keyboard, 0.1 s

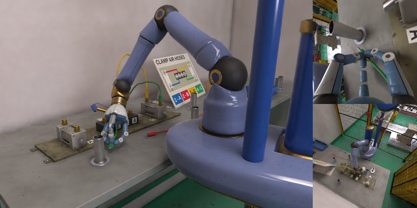R -164 394 838, -8 66 -75, 6 75 65, 6, tips 0 -9 142, 12 1 143, -12 1 143. Base. Camera 428, 0 29 96, 100 1 0

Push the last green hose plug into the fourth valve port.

> x6
